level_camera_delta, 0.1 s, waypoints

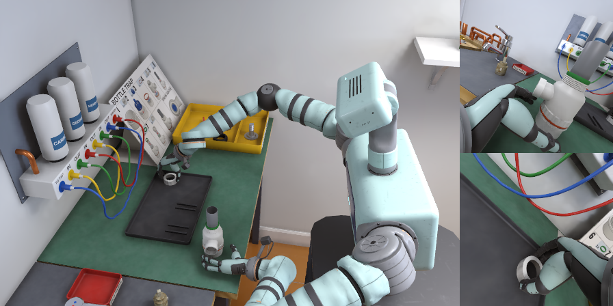R -217 969 1153, 0 100 0, -95 0 30, 42, tips 13 12 105, 18 66 105, 3 66 105. L -35 964 807, -45 32 84, 88 0 47, 80, tips 13 7 104, 17 -86 105, 4 -85 105. Base. Camera 991, 0 60 80, 100 0 0

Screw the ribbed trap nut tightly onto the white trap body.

R500480490501500501486t501522495i500486497m500489497 L499500500500500500501t500501500i500500499m500499500 B499500500
